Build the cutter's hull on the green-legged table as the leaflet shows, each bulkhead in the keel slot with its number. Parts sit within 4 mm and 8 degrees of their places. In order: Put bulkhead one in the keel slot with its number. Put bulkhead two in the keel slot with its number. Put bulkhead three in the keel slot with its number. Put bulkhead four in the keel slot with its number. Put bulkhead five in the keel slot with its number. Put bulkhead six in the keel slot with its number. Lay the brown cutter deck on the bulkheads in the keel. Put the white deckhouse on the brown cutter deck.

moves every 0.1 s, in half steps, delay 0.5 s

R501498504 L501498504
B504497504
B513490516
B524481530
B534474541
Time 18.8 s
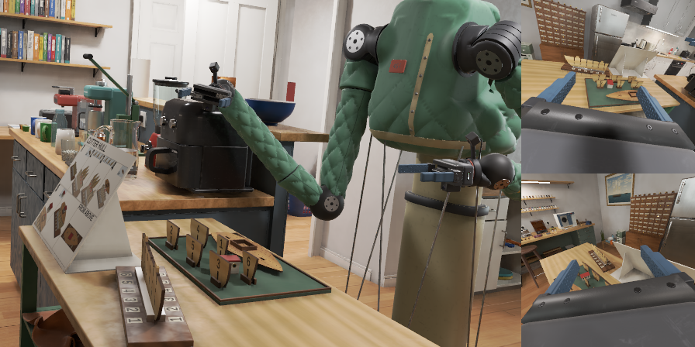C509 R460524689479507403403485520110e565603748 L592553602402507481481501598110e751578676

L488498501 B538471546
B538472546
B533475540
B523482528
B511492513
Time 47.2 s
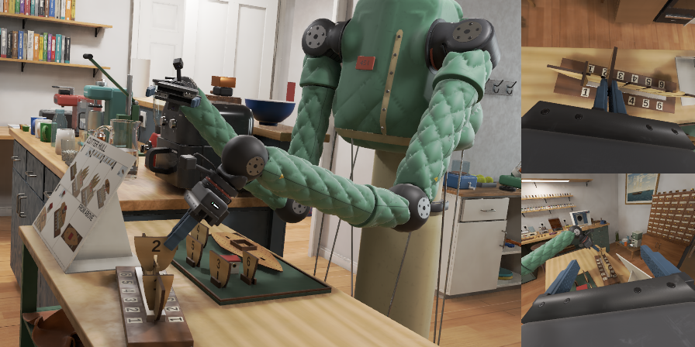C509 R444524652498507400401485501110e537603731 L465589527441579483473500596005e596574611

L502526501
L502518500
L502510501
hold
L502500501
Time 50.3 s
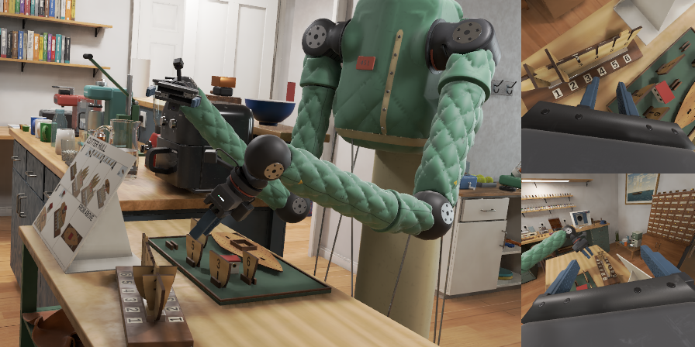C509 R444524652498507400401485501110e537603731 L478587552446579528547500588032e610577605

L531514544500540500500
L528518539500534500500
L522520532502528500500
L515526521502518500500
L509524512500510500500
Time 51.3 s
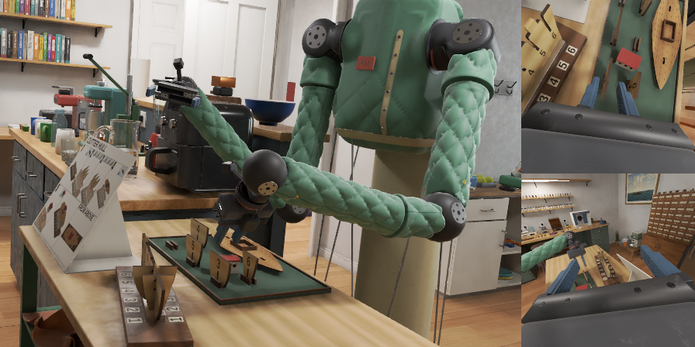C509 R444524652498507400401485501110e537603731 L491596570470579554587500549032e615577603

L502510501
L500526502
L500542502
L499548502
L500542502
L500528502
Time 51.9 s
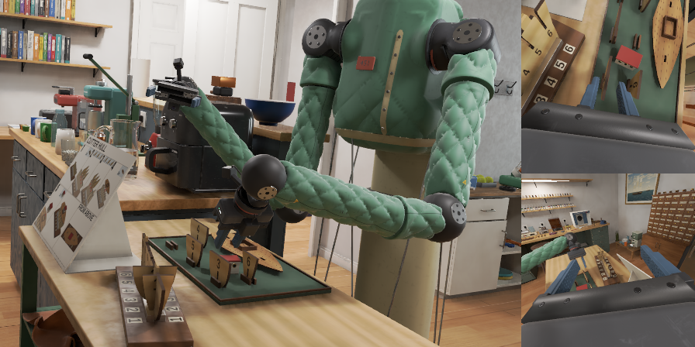C509 R444524652498507400401485501110e537603731 L491597570470579554587500548032e615577603

L502512501
hold
hold
L500496502500502500468
hold
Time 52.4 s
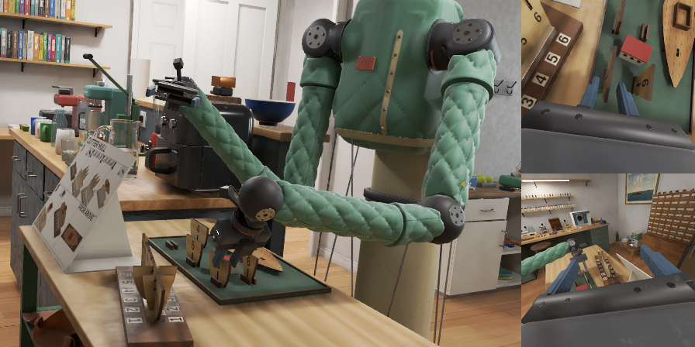C509 R444524652498507400401485501110e537603731 L490608571470579554588500548032e615579605

L500496502500500500500
hold
hold
hold
hold
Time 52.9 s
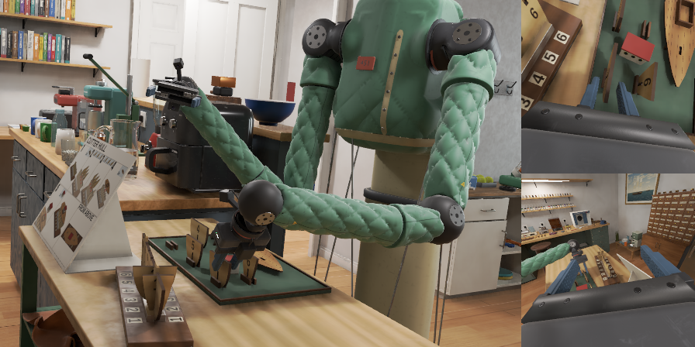C509 R444524652498507400401485501110e537603731 L490609571471579554588500548017e615579605

hold
L502484500
L502468500
L502446501
L501432504
L500428502
L502438501
L502452501
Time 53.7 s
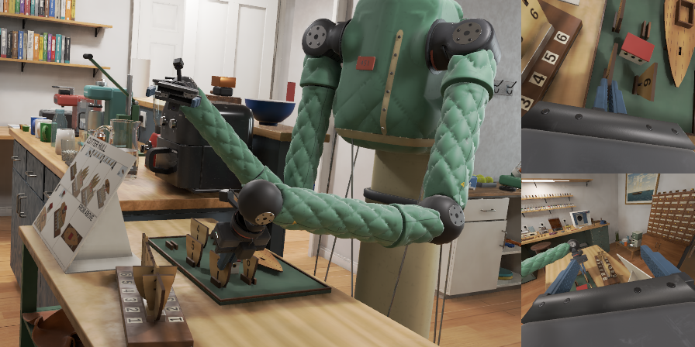C509 R444524652498507400401485501110e537603731 L490607571471579554588500548005e615578605

L500468502
L500482502
hold
hold
hold
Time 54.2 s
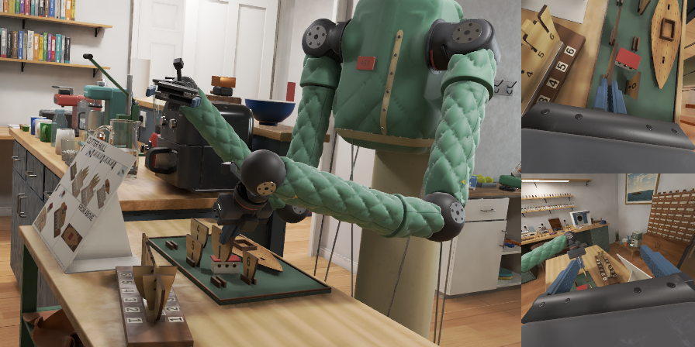C509 R444524652498507400401485501110e537603731 L490592571471579554588500548005e614576602

L497488497500494500500
L492478492500488500500
L484466485500480500500
L479460480500472500500
L474458477499468502500
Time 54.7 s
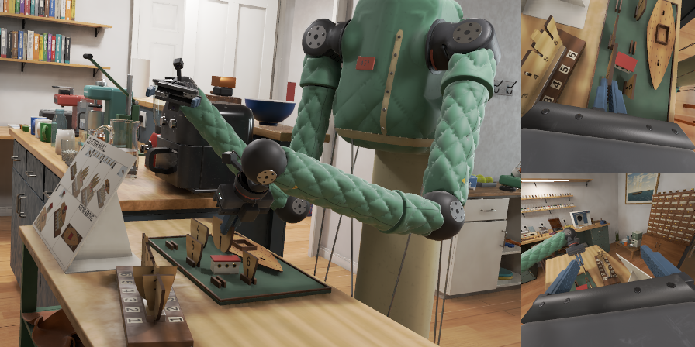C509 R444524652498507400401485501110e537603731 L490589571471579554588500548005e613575602

L471462474499464502500
L471468472500462500500e481492498
L473474472500462500500
L473482472500462500500
L473490472500464500500
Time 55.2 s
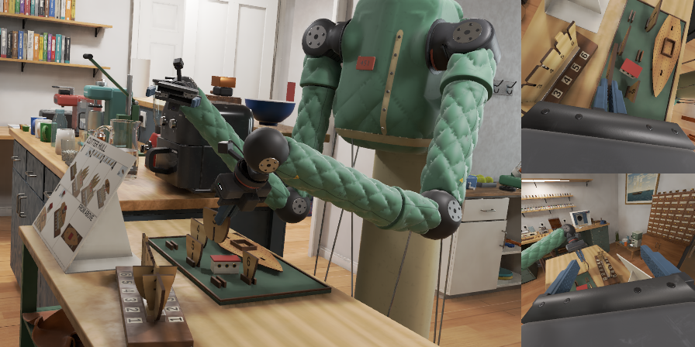C509 R444524652498507400401485501110e537603731 L485581566460579547576500564005e611575602

L473492472498464500500
L475494471498464500500
L475496471498462500500
L472498470500462502500
L475498471499464502500
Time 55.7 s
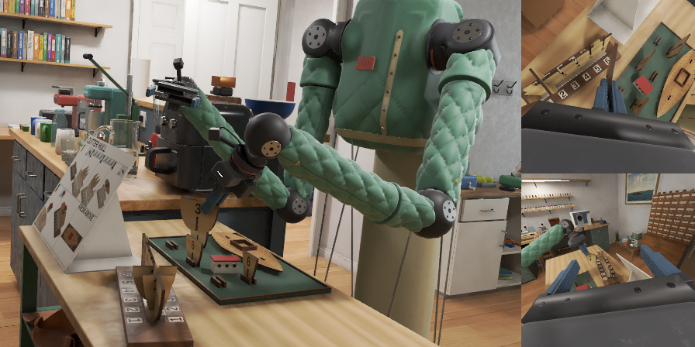C509 R444524652498507400401485501110e537603731 L477576558447579531551499586005e608575604

L475498471498462500500
L475496471500462500500
L475498471500462500500
L477500471498462500500e469490507
L479500472498464500500e467488508
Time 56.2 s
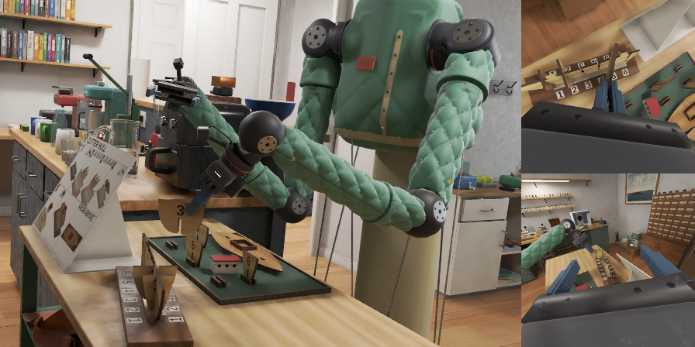C509 R444524652498507400401485501110e537603731 L470576550440579512520500598005e603576608

L484502475500470500500e458492522
L487506480500476500500e449498537
L491514490500484500500e456502537
L497516495498490499500e467500526
L500510498e480498513
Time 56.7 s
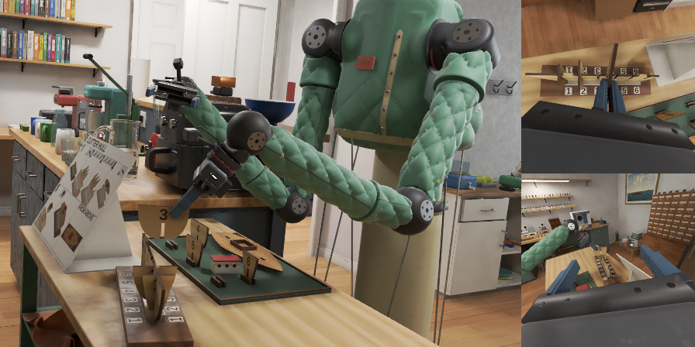C509 R444524652498507400401485501110e537603731 L463576542439579491486500599005e597576611

L502500500
hold
hold
L502498501e486492503
L502500501e480494511
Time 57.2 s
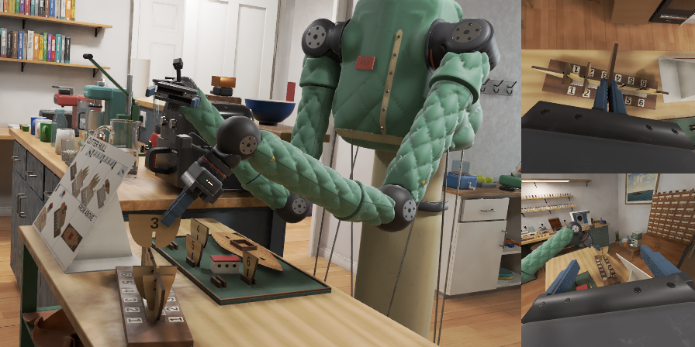C509 R444524653498507400401485501110e537603731 L460580539441579483473501596005e589577620

hold
hold
hold
hold
hold
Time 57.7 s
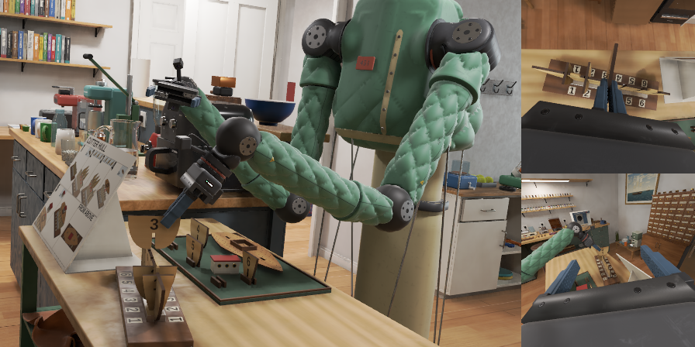C509 R444524652498507400401485501110e537603731 L461580539441579483473501596005e588577622

hold
L504508501500500502500
L504518501503500503500
L504524501
L504524499
L504528499
L504530499
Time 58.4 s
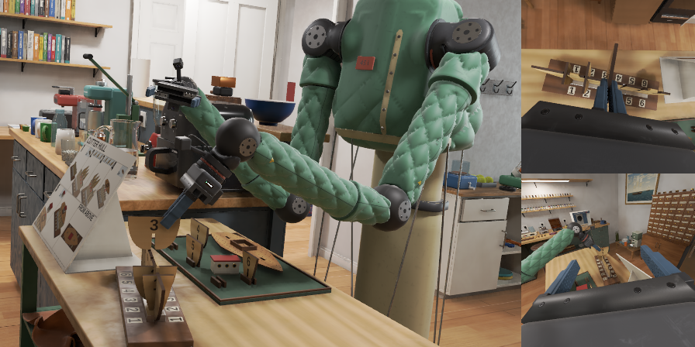C509 R444524653498507400401485501110e537603731 L461581539441579483473501596005e588578622

L502530501
L504532501
L504532499
L504532499
L504532499e501496494
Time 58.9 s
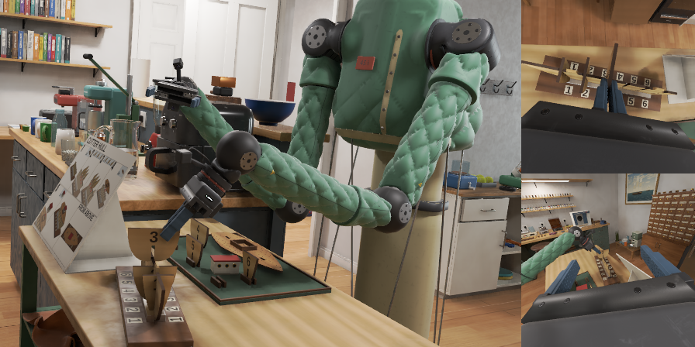C509 R444524653498507400401485501110e537603731 L461588539440579484473499596005e589579624

L502528500
L502516500
L502512501
L504504501
hold
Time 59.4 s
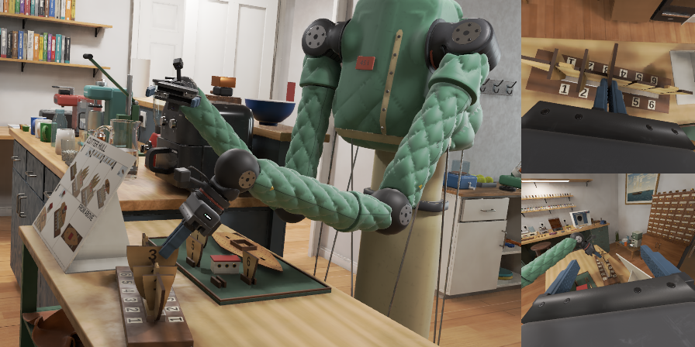C509 R444524653498507400401485501110e537603731 L461597539440579484473499596005e590581626

L502500500
hold
hold
hold
L502498500500500500515
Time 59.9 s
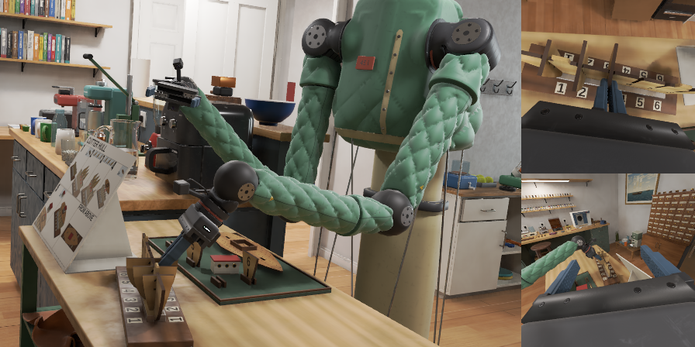C509 R444524653498507400401485501110e537603731 L461601539440578484473499596005e591581626

L502496500500500500517
hold
hold
hold
hold
L504496501
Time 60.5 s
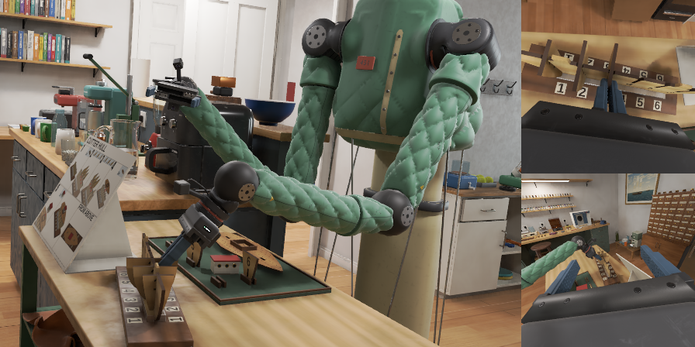C509 R444524653498507400401485501110e537603731 L461601539440578484473499596007e591581626

hold
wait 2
L502482501
L503464503
L503440512500504500500
L505428528500510500500e492488485
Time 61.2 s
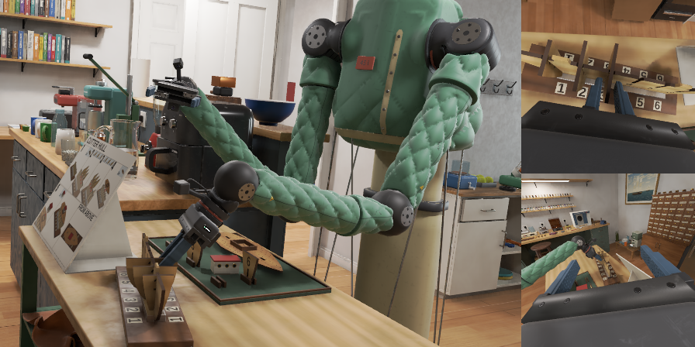C509 R444524653498507400401485501110e537603731 L461601539440578484473499596022e591581626

L508440558500522500500e504498493
L510462586500532500510e513510503
L510482601500536500500e515516513
L510488601500536500500
L510494602500538500500
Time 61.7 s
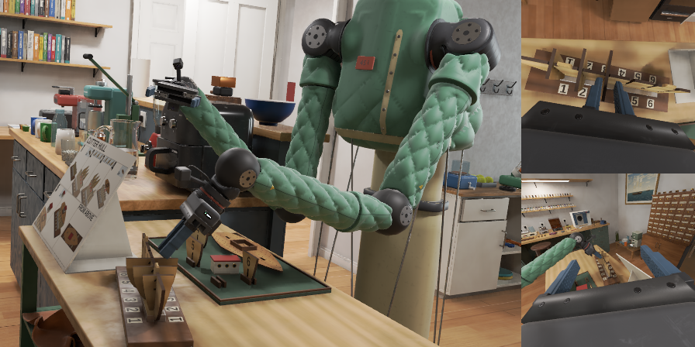C509 R444524653498507400401485501110e537603731 L461591541440578486476499597022e590581625

L510498602502538500500
L512500602502538500500
L512502602500538500500e513510509
L513500604500540500500e512508507
L514502602502538500500e508506508
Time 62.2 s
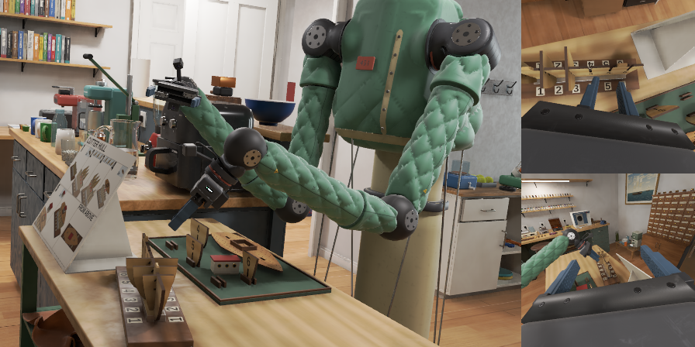C509 R444524653498507400401485501110e537603731 L463586566438579504507500600032e596586630

L514504602502538500500
L514504602500538500500
L515504603500540500500
L514506600502538500500
L514506602502538500500
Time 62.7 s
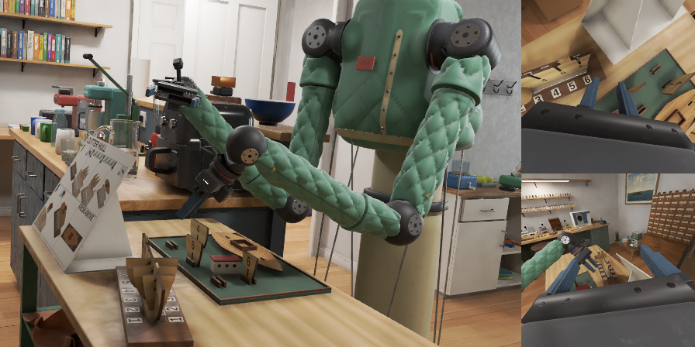C509 R444524653498507400401485501110e537603731 L465586592443579524539500592032e600590634

L516508599502538500500
L517512599500538500500
L516514593500534500500
L513518581502530500500e498502507
L511520563502524501500
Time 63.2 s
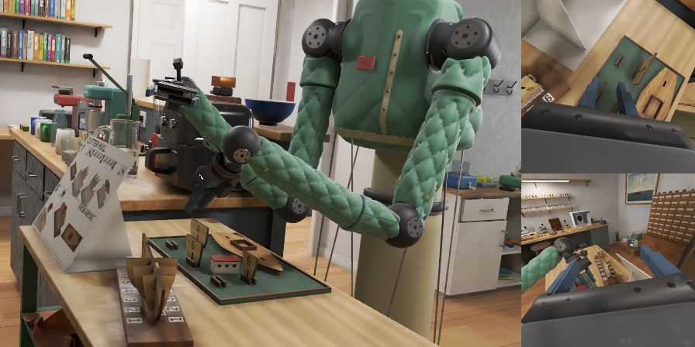C509 R444524653498507400401485501110e537603731 L468588619455579541568500574032e602592639

L509524539500516500500
L507520519500508500500
L503512505
hold
hold
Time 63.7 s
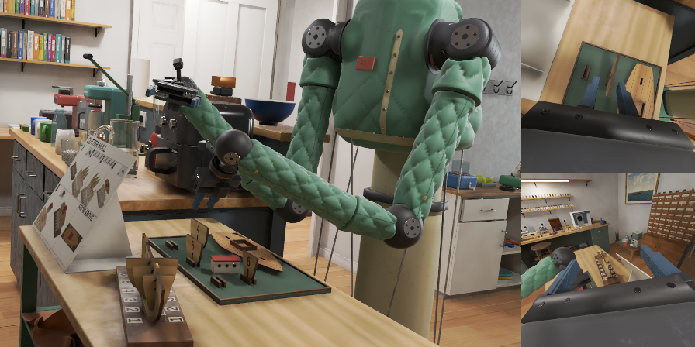C509 R444524653498507400401485501110e537603730 L471593641468579553586500551032e603594643

hold
L502510500
L502526501
L502542501
L504548501
L504542499
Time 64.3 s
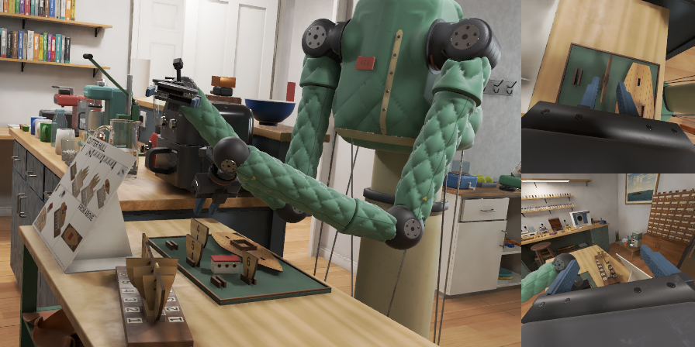C509 R444524653498507400401485501110e537603730 L472597643470579554588500548032e604594644

L502528500500500500500
L502512500
hold
hold
L502498501500500500468
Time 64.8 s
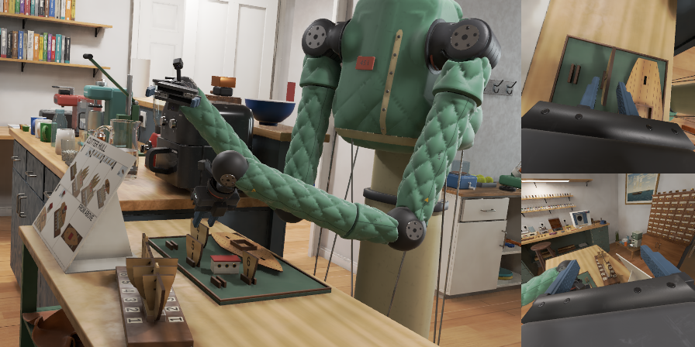C509 R444524653498507400401485501110e537603730 L472607644471579554588500548032e606596645

hold
hold
L504496499
hold
hold
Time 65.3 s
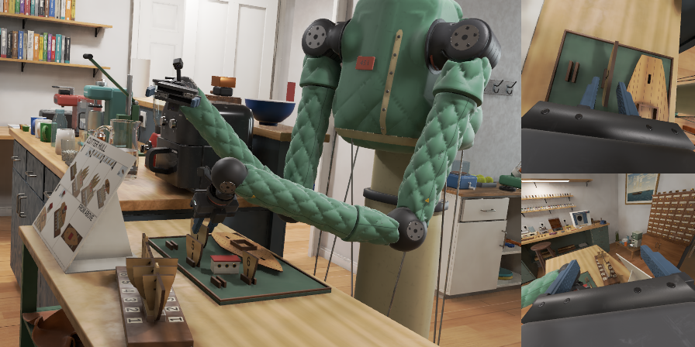C509 R444524653498507400401485501110e537603730 L471609644471579554588500548028e606596646

hold
L502484500
L502468501
L502446501
L502432501
L502428500
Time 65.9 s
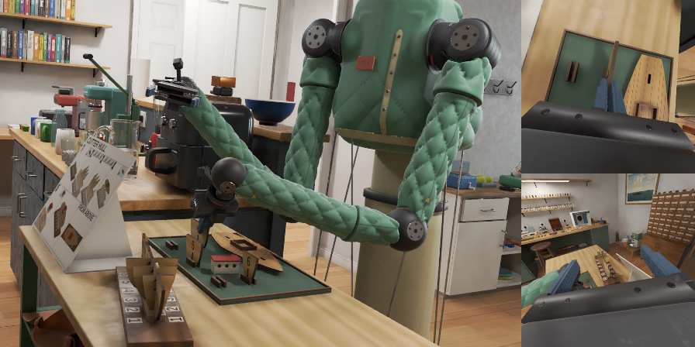C509 R444524653498507400401485501110e537603730 L472609643471579554588499548005e606596645

L502436500
L502452501
L502466501
L504480501
hold
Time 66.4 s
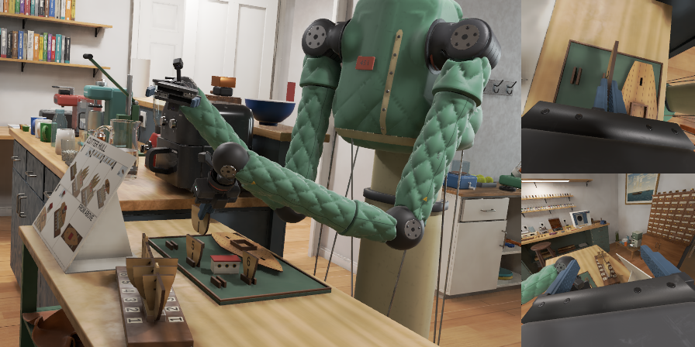C509 R444524653498507400401485501110e537603730 L471596643471579554588500548005e603594644

hold
hold
hold
L499490488500494500500
L497480472500488500500
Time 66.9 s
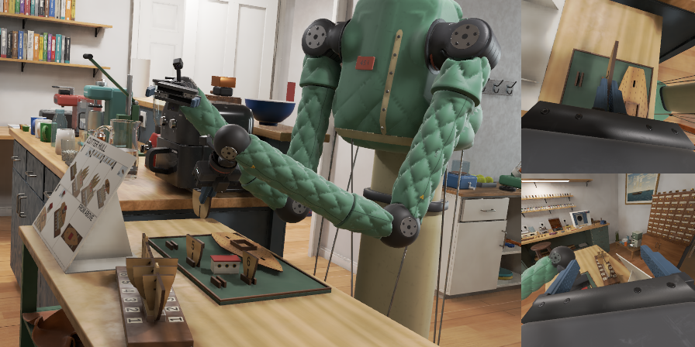C509 R444524653498507400401485501110e537603730 L472589644471579554588499548005e601593643

L493466452500480500500
L490460434500472500500
L487458421500466502500
L488462415500464502500e488486474
L487466413498464500500
L487474413498464500500
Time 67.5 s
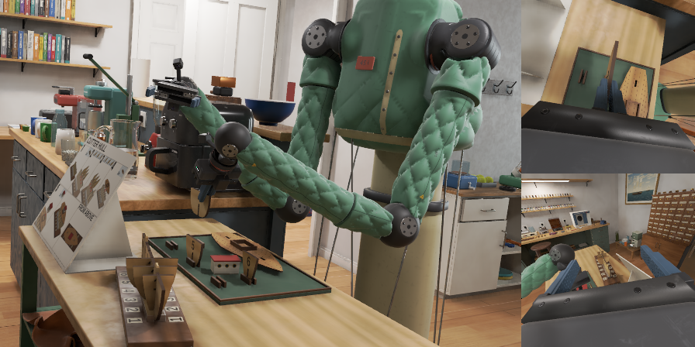C509 R444524653498507400401485501110e537603730 L470586638467579552584499555005e600593642

L487482413500462500500
L487488413500462500500
L487492413498462500500
L489496410498462500500
L489498412499462502500
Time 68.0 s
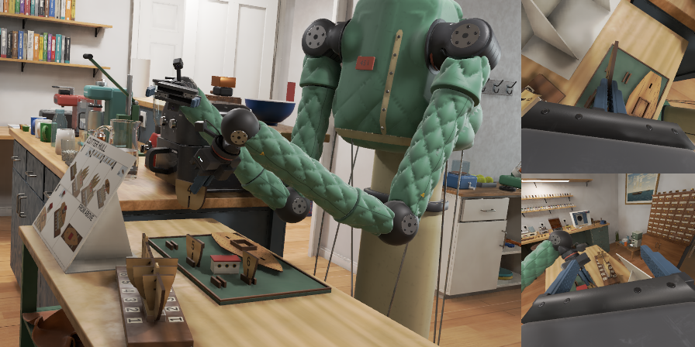C509 R444524652498507400401485501110e537603730 L466577616452579539562499578005e598590637

L491498412499462502500e486486483
L491498412498462500500e485482479
L491498410500462500500e478480478
L491498410500462500500
L491500410498462500500
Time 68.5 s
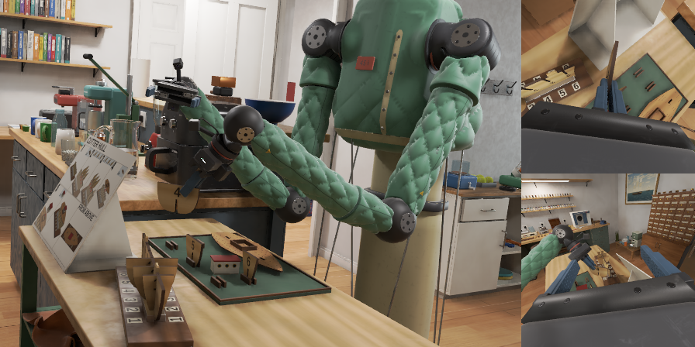C509 R444524653498507400401485501110e537603731 L463576592442579520532499595005e595588635

L491498412498464500500
L492500416498464500500
L493502430498470500500e463480501
L494506442498474500500e456482515
L497512464500482500500e468488514
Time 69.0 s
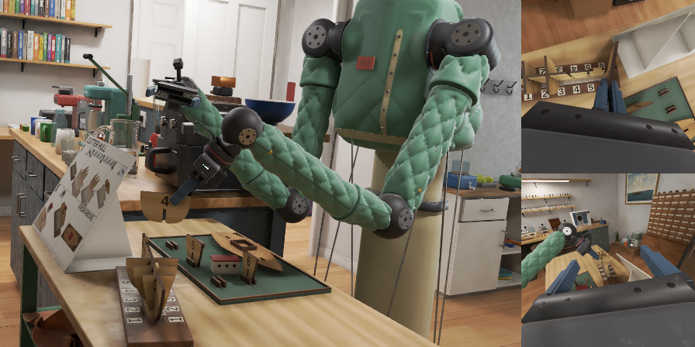C509 R444524652498507400401485501110e537603731 L460576569438579500499499600005e591584631

L500516484e484492504
L504512493500496500500
hold
hold
hold
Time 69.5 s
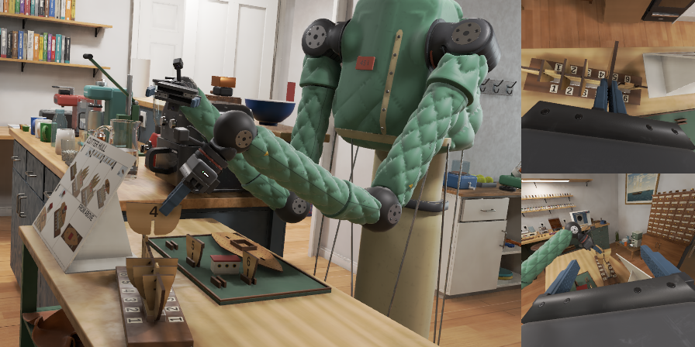C509 R444524653498507400401485501110e537603731 L457578551440579485474499597005e583581633

L502498501
L502500501
hold
hold
L502496500
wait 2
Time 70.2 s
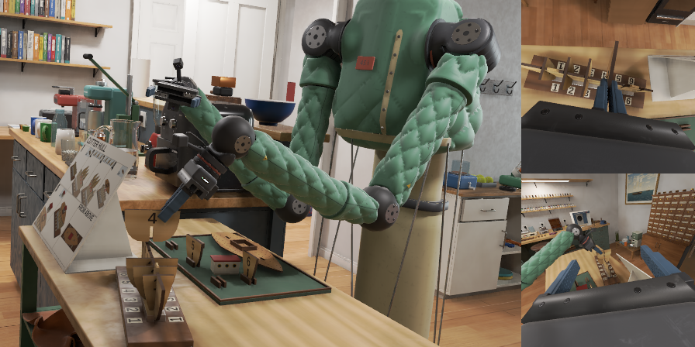C509 R444524653498507400401485501110e537603731 L457580550441579484473499596005e583581633

hold
L502506501498500500500
L502518501
L502524501
L502524501
L502526501
L502530501
L504530501
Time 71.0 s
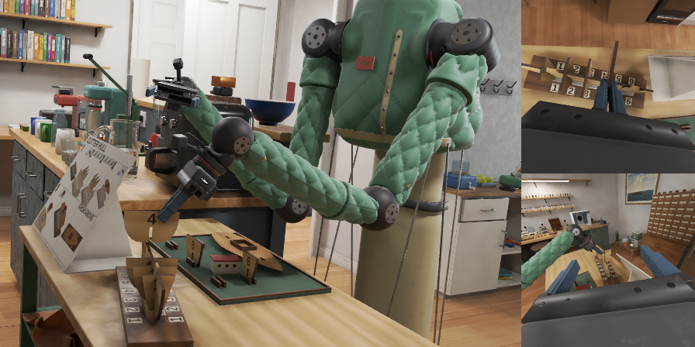C509 R444524653498507400401485501110e537603731 L457582551441579483473500596005e584581634

L504532501
L504534499e504498493
L502532500
L502530500
L502526500
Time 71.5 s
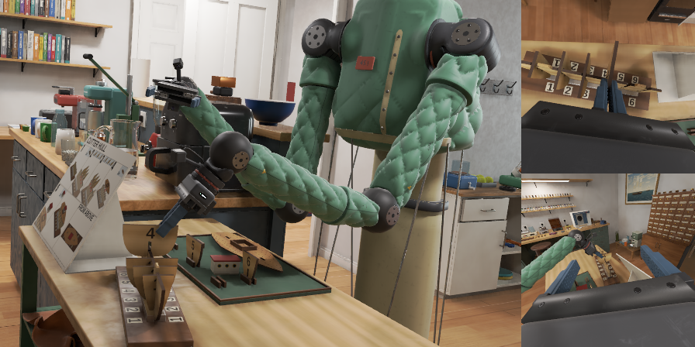C509 R444524653498507400401485501110e537603731 L457590551441579483473500596005e585583636

L502518500
L502508500
L502504500
hold
L502500500
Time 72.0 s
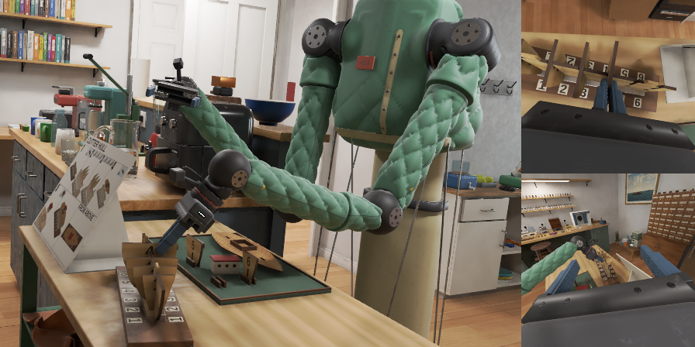C509 R444524653498507400401485501110e537603731 L457599551441579483473500596005e587584637

hold
hold
L502498500500500500515
L502498500500500500517
hold
hold
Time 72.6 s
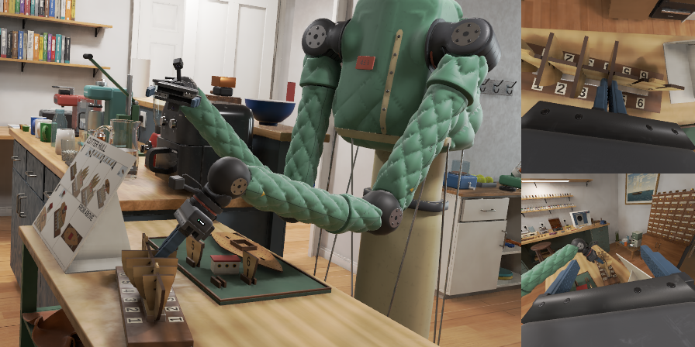C509 R444524653498507400401485501110e537603731 L457601551441579483473500596005e587584637

L504494501
hold
hold
hold
hold
L502480501
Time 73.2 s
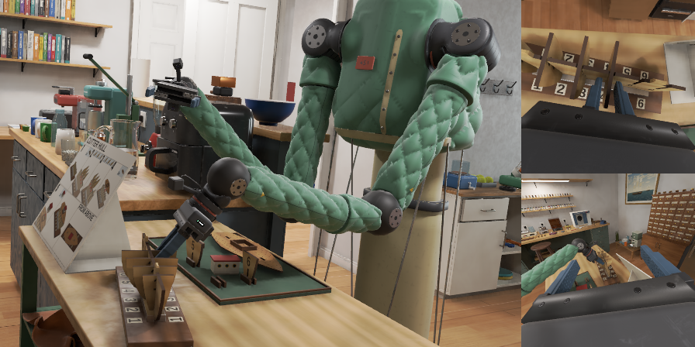C509 R444524652498507400401485501110e537603731 L457602550441579483473500596022e587584637

L503458503498502500500
L505434511498508500500e491488480
L507426521500516500500e494488475
L512440534500526500500e500490475
L514464548500534500510e509496479
L517484554502538500500
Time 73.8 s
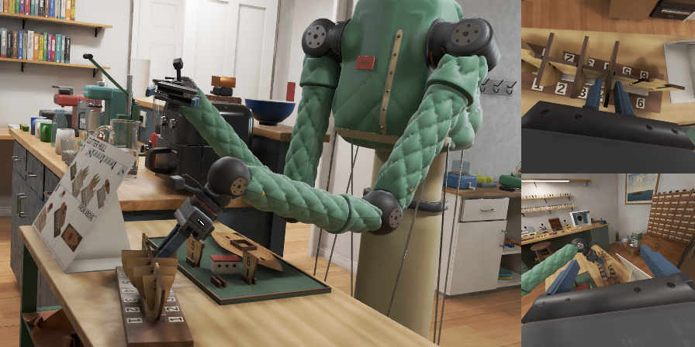C509 R444524652498507400401485501110e537603731 L457599551441579483473500596022e586584637

L515492556502542500500
L517496555502542501500
L517500555500540502500
L518500557500540500500
L519500555502540500500
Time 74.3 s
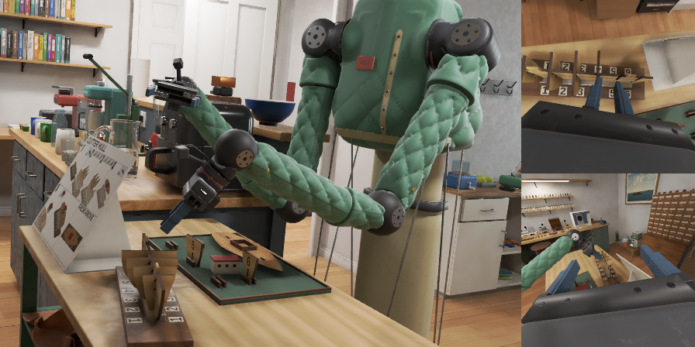C509 R444524653498507400401485501110e537603731 L459586559439579495493501600022e589584633

L521502555502542500500
L521504553502542500500
L519504553500540500500
L519504553500540500500
L521506555502540500500e502492481
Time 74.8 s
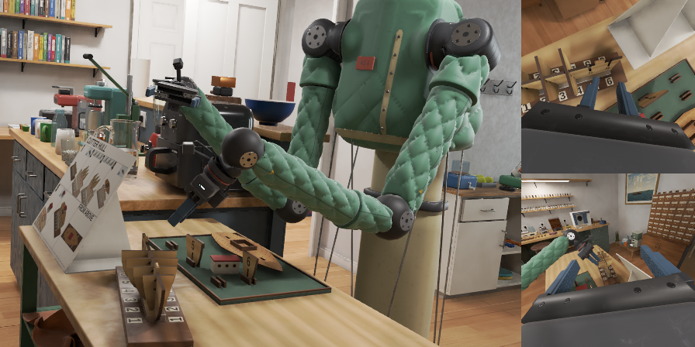C509 R444524653498507400401485501110e537603731 L463586574441579517529501596032e594586632

L521506555502540500500
L522510550500538500500
L522512548500538500500
L519516545502534500500
L515520536502528500500
